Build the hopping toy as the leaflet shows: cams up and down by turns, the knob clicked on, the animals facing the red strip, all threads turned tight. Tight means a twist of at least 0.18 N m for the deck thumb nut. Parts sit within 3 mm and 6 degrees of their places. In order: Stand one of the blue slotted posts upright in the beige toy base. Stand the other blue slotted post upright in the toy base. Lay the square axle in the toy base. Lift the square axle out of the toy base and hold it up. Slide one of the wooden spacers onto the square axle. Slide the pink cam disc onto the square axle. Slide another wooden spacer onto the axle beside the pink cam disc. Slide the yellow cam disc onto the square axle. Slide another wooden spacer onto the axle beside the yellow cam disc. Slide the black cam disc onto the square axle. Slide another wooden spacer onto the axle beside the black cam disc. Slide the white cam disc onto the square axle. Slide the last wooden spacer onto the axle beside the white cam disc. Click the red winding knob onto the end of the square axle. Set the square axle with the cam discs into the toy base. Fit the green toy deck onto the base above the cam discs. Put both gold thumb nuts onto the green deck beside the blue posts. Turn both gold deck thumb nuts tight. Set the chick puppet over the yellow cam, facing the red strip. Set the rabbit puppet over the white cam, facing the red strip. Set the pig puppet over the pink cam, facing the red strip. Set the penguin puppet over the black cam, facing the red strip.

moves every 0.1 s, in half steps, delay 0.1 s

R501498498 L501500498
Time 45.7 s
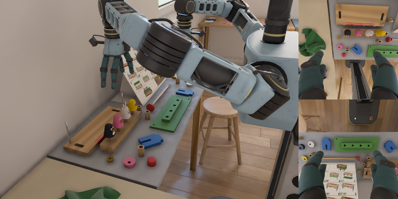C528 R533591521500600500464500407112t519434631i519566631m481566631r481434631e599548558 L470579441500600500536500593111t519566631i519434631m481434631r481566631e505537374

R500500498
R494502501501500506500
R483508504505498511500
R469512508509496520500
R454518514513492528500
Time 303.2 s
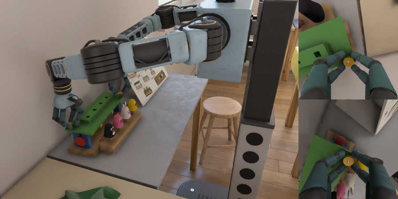C528 R460626507500600500595500532011t519487631i519514631m481514631r481487631e517552556 L420626445500600500449500414010t518513631i519486631m481487631r481513631e470549391

R504500501500370502500t500506500i500496501m500496501r500505500 L502500501500368500500t500495500i500505500m500505500r500495500
R504500501500386502500t500506500i500495500m500496500r500505500 L502498500500384500500t500495500i500505500m500505500r500495500
R502500501500458500500t500505500i500494500m500496500r500505500 L502498500500458500500t500495500i500505500m500505500r500495500
R502500501500542500500i500494500m500495500r500501500 L504498501500542500500t500499499i500501499m500502499r500498499
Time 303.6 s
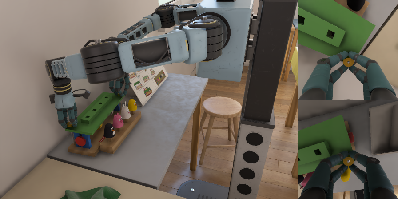C528 R461626507500600500550500587000t519494631i519509631m481509631r481492631e517551556 L419626445500600500521500402000t518507631i519492631m481492631r481508631e470548391

R502500501500600500500t500507496i500490495m500491496r500511495 L504498501500602500500t500486493i500522488m500522488r500478488
R502500501500624500500t500522486i500469479m500470480r500531479 L502498501500626500500t500473482i500539469m500539469r500461469
R502498501500630500500t500532475i500457459m500458461r500543460 L502498501500632500500t500467473i500545454m500545453r500454453
R502498501500630500500t500534472i500454453m500457456r500542455 L504496501500632500500t500468474m500544455r500455454
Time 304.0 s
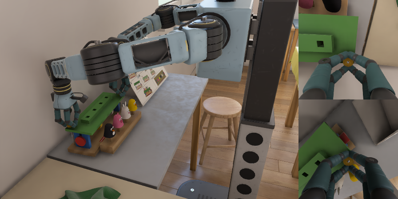C528 R460627507500600500588500547000t519496630i519506631m481504630r481497630e517552556 L419627444500600500465500406000t518504630i519495630m481496630r481506631e470549391

R502498501500630498500t500531474i500456454 L504496501500632500500m500543455e496496507
R502498501498630499500t499530475e497498497 L504496501500632500500t500470476
R504496501498630500500 L504496501500632500500
R504496501500630500500 L504496501500632500500
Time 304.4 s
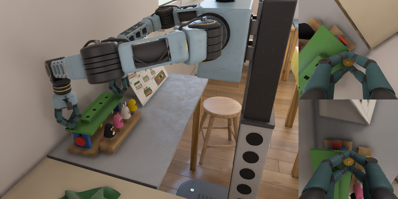C528 R460627507500600500596500471000t519499629i519506631m481505630r481497630e517552556 L419626445500600500408500460000t518503629i519495630m481497630r481505631e470549391

R504498501500630500500 L502496501500632500500
R504498499500630498500r500542456 L502498501500632500500
R504498499500630498500 L504496501500632502500
R502498500498630499500i500454452 L504496501500632502500
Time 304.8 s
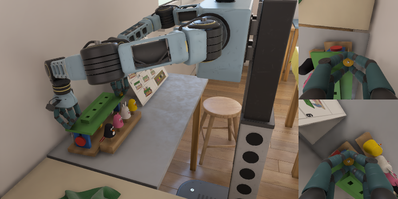C528 R461627507500600500546500411000t519499629i519506631m481504630r481498629e517552556 L419627445501600500408501538000t518503629i519495630m481497630r481505631e470549391

R502498501498630500500 L504496501500632502500e497496505
R502498501500622500500t500530476i500455453m500458457r500541457 L502496501500624500500i500544455m500542456r500456455
R502498500500586500500t500522484i500462468m500466471r500533471 L503496503500588500500t500478485i500536470m500534471r500464470
Rt499503497i500486490m500488492r500509493 L503498503500546500500t500496497i500513492m500511492r500487491
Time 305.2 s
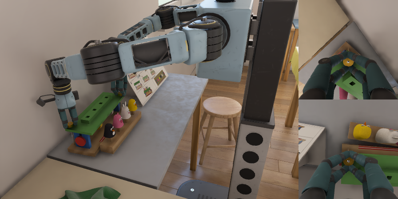C528 R461627507500600500473500404000t519498629i519507631m481505630r481498629e517552556 L419626445500600500460500592000t518503629i519494630m481497630r481505630e470549391

Rt499488502i500506499m500508501r500488502 Lt500510502i500493500m500491500r500507500
R502498501t499488502i500509500m500510501r500486502 L504496501t500511502i500490501m500489501r500510501
Rm500512502r500486503
Rt500495501m500507501 Lt500505501
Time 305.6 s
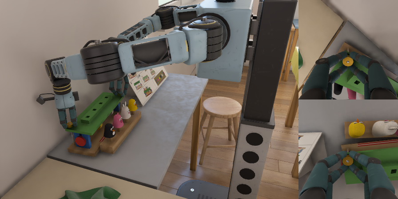C528 R460627507500600500462500408008t519487631i519512631m481511630r481489630e517553556 L420626445500600500472500596008t518513631i519488631m481489630r481512631e470549391

Rr500497500
Lr500501500
Lm500499500
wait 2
R502498501500458500500 L502498501500456500500
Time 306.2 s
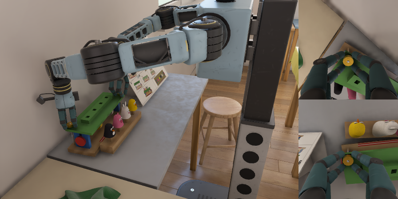C528 R460627507500600500462500407015t519484631i519515631m481516631r481484631e517553556 L420626445500600500472500596015t518516631i519485631m481485631r481515631e470549391

R502498501500414500500 L502498501500410500500
R502498501500382502500 L502500501500378500500
R504498501500372502500 L502498501500370500500
R504498501500370502500 L502498501500370500500
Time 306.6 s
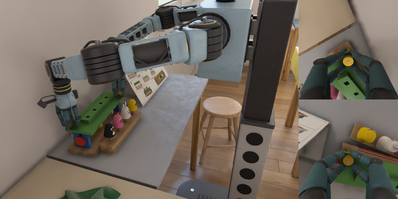C528 R460626507500600500511500401015t519484631i519515631m481516631r481484631e517552556 L420626445500600500428500569015t518516631i519485631m481485631r481515631e470549391

R502498501500370500500 L504498501500368500500
R502500501500370500500 L504498501498368500500e498496507
R502500500500370502500 L502498500498368500500
R502500500500370502500 L502498501500368500500
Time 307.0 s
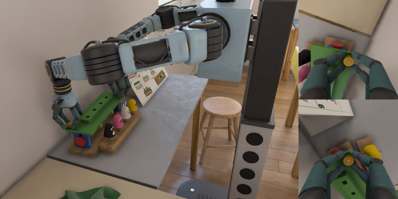C528 R460626507500600500579499438015t519484631i519515631m481516631r481484631e517552556 L420626445500600500400500496015t518516631i519484631m481485631r481515631e470549391

R502498501500370502500 L502498501500368500500
R502498501500370502500 L504498501500368500500
R504498501500372502500t500505500i500495500m500495500r500504500 L502498500500368500500t500495500i500505500m500504500r500495500
R504498501500372502500 L502498501500368500500e498494507
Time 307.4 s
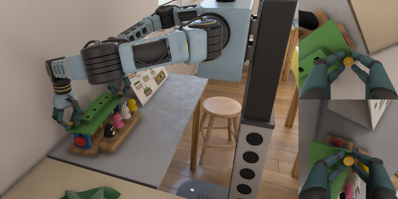C528 R460626507500600500599500513015t519484631i519515631m481516631r481484631e517552556 L420626445500600500433500426014t518515631i519485631m481485631r481515631e470549391

R502498501500370502500t500505500i500495500 L502498501500368500500t500495500i500505500m500504500r500495500
R502498501500370502500t500505500i500495500m500495500r500504500 L502498501500368500500t500495500i500505500m500505500r500495500
R502500501500384502500t500505500i500495500m500495500r500504500 L504498499500384500500t500495500i500505500r500495500
R502500501500458500500t500505500i500495500m500495500 L504498499500458500500t500495500i500505500m500505500r500495500
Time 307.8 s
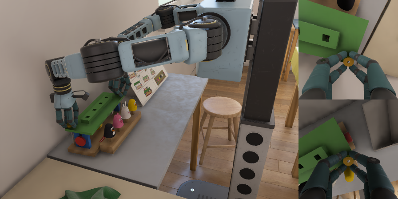C528 R460626507500600500561500579002t519491631i519509631m481510631r481489631e517552556 L419626445500600500507500400002t518509631i519491631m481490631r481509631e470548391

R502500501500542500500t500504500i500496500m500501500r500504501 L504498501500542500500t500500499i500504500m500505500r500496500
R502498501500602500500r500504501 L502498501500602500500t500492496i500511495m500510495r500489495
R502498501500624500500t500502499m500498499r500501500e500498498 L502498501500626500500t500478487i500531479m500530480r500469479
R502498501500628500500t500515492i500477487m500476488r500519489 L502498501500632500500t500468477i500543460m500542462r500457460
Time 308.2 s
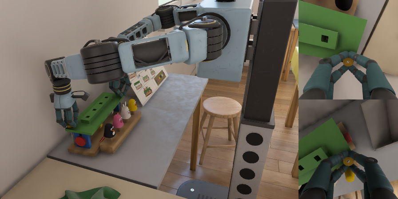C528 R460626507500600500577500563000t519494632i519507632m481510631r481493632e517552556 L419626445500600500485500401000t518506630i519494631m481494630r481506631e470549391

R504498501500628500500t500528481i500460468m500460470r500536471 L504498501500632500500t500468475i500543455m500541457r500457455
R504500501500630498500t500535471i500453450m500454454r500543455 L504498501500632502500
R502500501498630499500t500534472i500454452r500542457 L504496501500632502500t500469475
R502498501498630500500m500457456 L504496501500632500500i500543454m500541458
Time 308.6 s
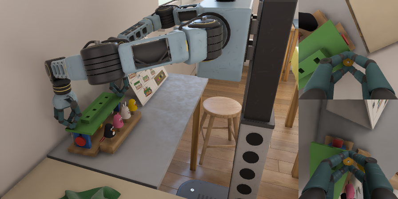C528 R461627507500600500600500490000t519497630i519505631m481504630r481497629e517552556 L419626445500600500418500443000t519503629i519496630m481497629r481504630e470549391

R502498501500630500500 L504498501500632500500r500457454e499496504
R502498501500630500500 L504498501500632500500t500471477
R502498501500630498500m500457455 L504498501500632500500
R502498501500630500500 L502498501500632500500
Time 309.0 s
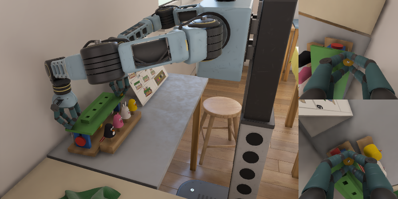C528 R460627507500600500563500422000t519497630i519505631m481505630r481497629e517552556 L420626445500600500402500519000t519501627i519495631m481497629r481505631e470549391

R502498501500630500500e497498497 L502498501500632502500
R502498500498630500500 L502498501500632502500i500545452r500455453
R502498500498622500500t499532474m500456455r500540459 L504498501500624500500t499473479i500545453m500541459r500456454
R502498501498586500500t499524483i500463468m500464470r500533473 L504498501500588500500t499481487i500537468m500533473r500464469
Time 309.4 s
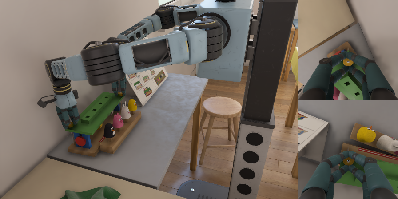C528 R461627507500600500489500401000t519497630i519505631m481504630r481498628e517552556 L419626445500600500445500584000t519500627i519494632m481497629r481505631e470549391

Rt500505496i500486490m500488492r500509494 L504498501500546500500t499499499i500514490m500510493r500487491
R502498500500514500500t500490501i500507499m500508500r500489502 Lt500513503i500494498m500490501r500507499
Rt500488502i500511501m500511501r500486503 Lt500515504i500491500m500488502r500509500
Rt500488502i500514503m500512502r500486504 Lt500513504
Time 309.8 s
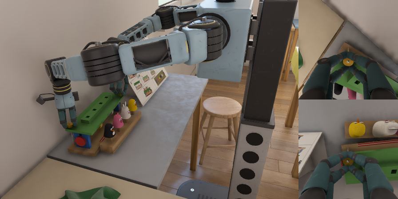C528 R460627507500600500462500407000t519492630i519505629m481506629r481495628e517552556 L420626444500600500472500596000t519506628i519492630m481493629r481508630e470550391

Rm500507501 L502498501t500508502
Rt500498500i500504500r500497500 Lt500502500
Ri500501500 Li500499500
Rt500501500 Lr500501500
hold
